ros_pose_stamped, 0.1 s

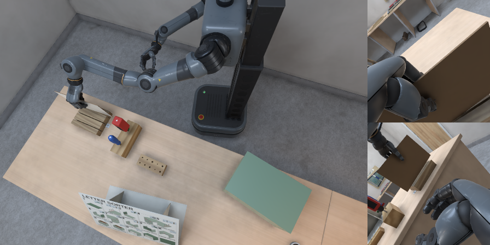R 455 58 78, -31 94 -12, 94 28 -17, 36, tips 17 21 124, 26 73 125, 6 73 124, -15 73 121. L 736 359 171, 0 -1 -100, -27 -96 1, 0, tips 16 -41 123, 24 -54 124, 6 -53 124, -13 -52 121. Base. Camera 52 729 1094, 14 -32 -94, -99 -14 -9
right_pose: {position: {x: 0.4546, y: 0.0580, z: 0.0783}, orientation: {x: -0.491, y: -0.567, z: -0.342, w: 0.566}}
right_gripper: {position: 0.0360}
right_thumb: {thumb_x: 0.0166, thumb_y: 0.0205, thumb_z: 0.1236}
right_index: {index_x: 0.0259, index_y: 0.0730, index_z: 0.1248}
right_middle: {middle_x: 0.0056, middle_y: 0.0731, middle_z: 0.1244}
right_ring: {ring_x: -0.0149, ring_y: 0.0731, ring_z: 0.1209}
left_pose: {position: {x: 0.7360, y: 0.3591, z: 0.1711}, orientation: {x: 0.990, y: -0.138, z: 0.000, w: 0.006}}
left_gripper: {position: 0.0000}
left_thumb: {thumb_x: 0.0158, thumb_y: -0.0409, thumb_z: 0.1228}
left_index: {index_x: 0.0241, index_y: -0.0538, index_z: 0.1239}
left_middle: {middle_x: 0.0056, middle_y: -0.0533, middle_z: 0.1242}
left_ring: {ring_x: -0.0131, ring_y: -0.0524, ring_z: 0.1208}
base: {forward: 0.0000, left: 0.0000, turn_left: 0.000}

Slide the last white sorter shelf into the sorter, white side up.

left_pose: {position: {x: 0.7367, y: 0.3624, z: 0.1751}, orientation: {x: 0.990, y: -0.140, z: 0.003, w: 0.006}}
left_thumb: {thumb_x: 0.0245, thumb_y: -0.0850, thumb_z: 0.0935}
left_index: {index_x: 0.0220, index_y: -0.0281, index_z: 0.1091}
left_middle: {middle_x: 0.0056, middle_y: -0.0388, middle_z: 0.1158}
left_ring: {ring_x: -0.0121, ring_y: -0.0454, ring_z: 0.1178}
base: {forward: 0.0002, left: 0.0000, turn_left: 0.000}
